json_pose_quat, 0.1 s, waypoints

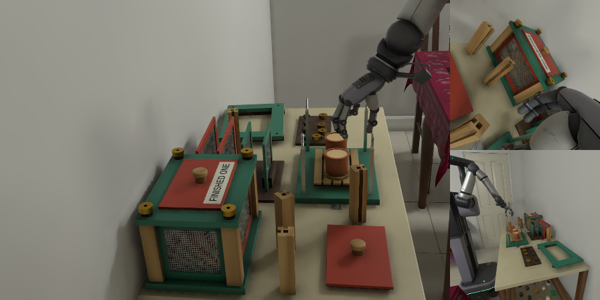R 438 -87 205, 0 0 -100, 94 35 0, 41, tips 13 14 104, 20 68 105, 5 68 105, -8 34 55. Base. Camera 493 913 661, 20 -88 -44, -98 -18 -9
{"arm": {"position": [0.438, -0.087, 0.205], "rotation": [0.003, 0.572, 0.820, 0.000], "gripper": 0.041, "thumb": [0.013, 0.014, 0.104], "index": [0.020, 0.068, 0.105], "middle": [0.005, 0.068, 0.105], "ring": [-0.008, 0.034, 0.055]}, "base": [0.000, 0.000, 0.000]}

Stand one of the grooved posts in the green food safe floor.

{"arm": {"position": [0.434, -0.060, 0.162], "rotation": [-0.006, 0.577, 0.817, 0.009], "gripper": 0.042, "thumb": [0.013, 0.012, 0.105], "index": [0.020, 0.067, 0.105], "middle": [0.005, 0.067, 0.105], "ring": [-0.008, 0.034, 0.056]}}
